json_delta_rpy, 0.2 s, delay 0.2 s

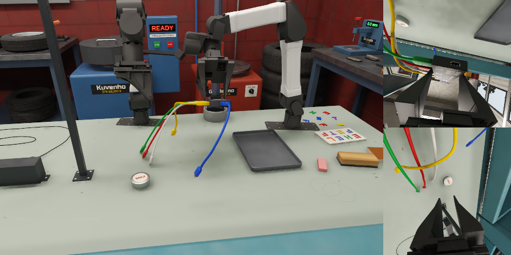R 339 -186 220, 46 6 -88, 86 23 46, 29. L 256 -5 186, 86 10 -51, -13 99 -3, 60. Camera 1056 -8 493, -89 -8 -46, -8 100 -1

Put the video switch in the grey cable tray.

{"right": {"position": {"x": -5.8, "y": -2.1, "z": -2.2}, "rotation": {"roll": -1.5, "pitch": -2.5, "yaw": 3.6}, "grip": 0.38}, "left": {"position": {"x": -18.5, "y": 40.2, "z": 8.5}, "rotation": {"roll": -4.1, "pitch": 2.4, "yaw": -0.4}, "grip": 0.66}}
